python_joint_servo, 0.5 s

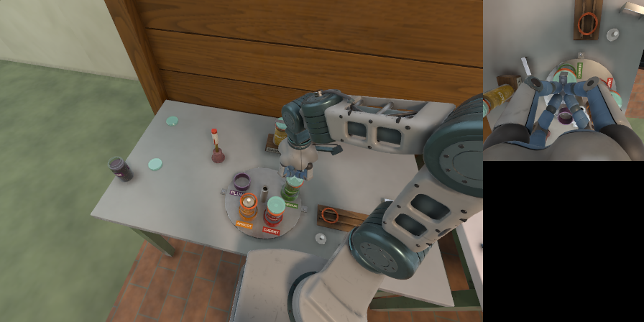R joints 32 -85 1 126 15 55 -94, 412 98 168, 9 -13 -99, -71 69 -15, 11, tips 0 -16 156, 14 0 155, 0 14 155, -16 0 156. Torso joints 597. Base. Camera 10 180 757, 56 13 -82, 23 -97 0
arm.servo_j([0.563, -1.492, 0.018, 2.202, 0.259, 0.957, -1.644])
arm.gripper.move(0.011)
arm.move_thumb(0.000, -0.016, 0.156)
arm.move_index(0.014, 0.000, 0.155)
arm.move_middle(0.000, 0.014, 0.155)
arm.move_ring(-0.016, 0.000, 0.156)
torso.move(0.597)
base.move(0.000, 0.000, 0.000)

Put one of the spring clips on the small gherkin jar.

arm.servo_j([0.620, -1.480, 0.002, 2.249, 0.174, 0.874, -1.644])
arm.gripper.move(0.000)
arm.move_thumb(0.000, -0.009, 0.152)
arm.move_index(0.005, 0.000, 0.150)
arm.move_middle(0.000, 0.005, 0.150)
arm.move_ring(-0.005, 0.000, 0.150)
